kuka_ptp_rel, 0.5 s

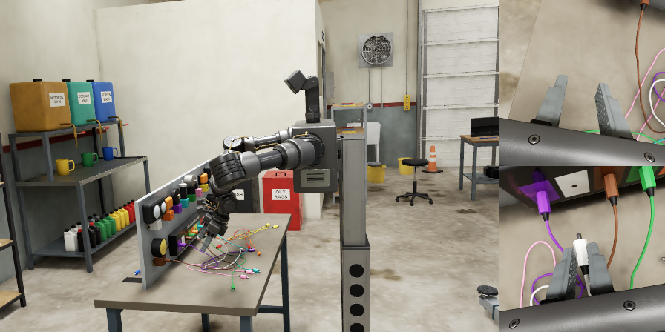R joints 87 -8 -123 82 -59 -30 4, 580 5 921, 52 -2 -86, -4 -100 0, 14. L joints 90 53 -117 129 -56 -45 -23, 478 320 983, 50 0 -87, 0 -100 0, 33. Torso joints 855. Base. Camera 23 1906 1584, 16 -97 -17, -99 -15 -5

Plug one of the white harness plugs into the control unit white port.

R: PTP_REL {A1 -4.87, A2 0.84, A3 1.30, A4 -11.20, A5 5.97, A6 -2.21, A7 -11.73}
R: GRIP(7.6)
L: PTP_REL {A1 -0.06, A2 0.00, A3 0.00, A4 0.01, A5 0.02, A6 -0.07, A7 -0.01}
